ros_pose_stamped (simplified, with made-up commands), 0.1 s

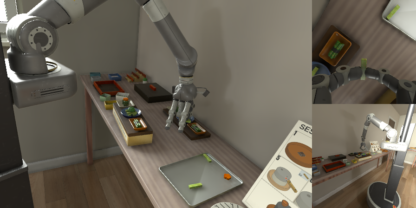R 587 -248 103, 3 -13 -99, -97 -24 0, 4, tips 0 -15 158, 30 116 164, 0 12 160, -30 116 164. Base. Camera -198 -781 580, 67 62 -40, 70 -70 9
pose: {position: {x: 0.5867, y: -0.2476, z: 0.1027}, orientation: {x: 0.787, y: -0.614, z: 0.052, w: 0.043}}
gripper: {position: 0.0037}
thumb: {thumb_x: 0.0000, thumb_y: -0.0153, thumb_z: 0.1583}
index: {index_x: 0.0303, index_y: 0.1161, index_z: 0.1637}
middle: {middle_x: 0.0000, middle_y: 0.0117, middle_z: 0.1605}
ring: {ring_x: -0.0303, ring_y: 0.1162, ring_z: 0.1643}
base: {forward: 0.0000, left: 0.0000, turn_left: 0.000}

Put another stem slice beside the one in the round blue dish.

pose: {position: {x: 0.6167, y: -0.2217, z: 0.1026}, orientation: {x: 0.735, y: -0.673, z: 0.057, w: 0.057}}
gripper: {position: 0.0004}
thumb: {thumb_x: 0.0000, thumb_y: -0.0136, thumb_z: 0.1566}
middle: {middle_x: 0.0000, middle_y: 0.0087, middle_z: 0.1587}
ring: {ring_x: -0.0303, ring_y: 0.1198, ring_z: 0.1605}
